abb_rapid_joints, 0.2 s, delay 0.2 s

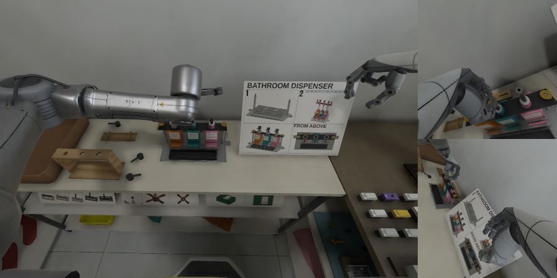R joints 103 104 -103 123 105 -42 0, 550 -416 327, 0 0 -100, 82 57 0, 36, tips 14 24 134, 26 77 136, 7 77 135, -11 43 71. L joints 71 42 -78 117 40 -93 105, 638 74 180, 0 0 -100, -97 -25 0, 25, tips 15 -30 134, 26 -72 135, 7 -70 135, -11 -46 61. Torso joints 782. Base. Head 1 51. Camera 132 -2 651, 63 1 -78, 2 -100 0
T_ROB_R: MoveAbsJ [102.6,104.1,-103.1,122.9,104.6,-42.3,-0.4], vmax, fine, tool0;
T_ROB_R: g_MoveTo 36.5;
T_ROB_R: Set_thumb [14.3,24.2,133.7];
T_ROB_R: Set_index [25.5,77.0,135.5];
T_ROB_R: Set_middle [6.6,76.8,135.1];
T_ROB_R: Set_ring [-10.8,43.5,71.0];
T_ROB_L: MoveAbsJ [70.9,41.9,-78.2,116.6,40.0,-92.8,104.8], vmax, fine, tool0;
T_ROB_L: g_MoveTo 24.8;
T_ROB_L: Set_thumb [15.3,-30.4,133.6];
T_ROB_L: Set_index [25.7,-72.3,135.0];
T_ROB_L: Set_middle [6.5,-70.5,135.2];
T_ROB_L: Set_ring [-10.7,-46.1,60.6];
Set_torso [782.4];
Set_base [0.0,0.0,0.0];
Set_head [1.1,50.7];

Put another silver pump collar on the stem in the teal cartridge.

T_ROB_R: MoveAbsJ [102.5,104.1,-103.1,122.8,104.8,-42.2,-0.5], vmax, fine, tool0;
T_ROB_R: g_MoveTo 36.6;
T_ROB_R: Set_thumb [14.3,24.9,133.7];
T_ROB_R: Set_index [25.5,76.8,135.5];
T_ROB_R: Set_middle [7.2,76.2,134.8];
T_ROB_R: Set_ring [-10.8,43.3,71.2];
T_ROB_L: MoveAbsJ [70.6,41.4,-78.5,116.2,39.6,-93.0,105.1], vmax, fine, tool0;
T_ROB_L: g_MoveTo 9.8;
T_ROB_L: Set_thumb [15.3,-44.5,129.6];
T_ROB_L: Set_index [24.6,-65.0,133.2];
T_ROB_L: Set_middle [6.4,-63.6,132.4];
T_ROB_L: Set_ring [-10.7,-45.6,60.6];
Set_base [0.0,0.1,0.0];
